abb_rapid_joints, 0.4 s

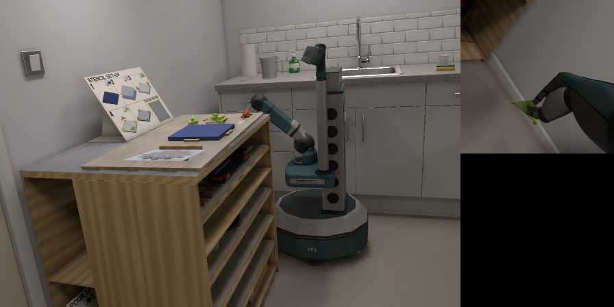R joints -1 39 119 -23 -13, 606 21 343, 15 -13 -98, 97 20 12, 1, tips 15 36 124, 16 58 126, 7 45 63. Torso joints 126. Base. Camera -269 2196 1227, 32 -91 -28, -95 -30 -9
MoveAbsJ [-1.4,38.6,119.5,-22.8,-12.9], vmax, fine, tool0;
g_MoveTo 0.9;
Set_thumb [15.2,35.7,124.3];
Set_index [15.8,58.0,125.6];
Set_middle [6.6,45.0,62.6];
Set_torso [125.8];
Set_base [0.0,0.0,0.0];

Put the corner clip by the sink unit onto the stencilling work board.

MoveAbsJ [-6.8,20.3,123.7,-11.5,-12.7], vmax, fine, tool0;
g_MoveTo 0.0;
Set_thumb [16.1,44.2,121.6];
Set_index [17.7,49.5,122.5];
Set_middle [6.5,45.0,62.4];
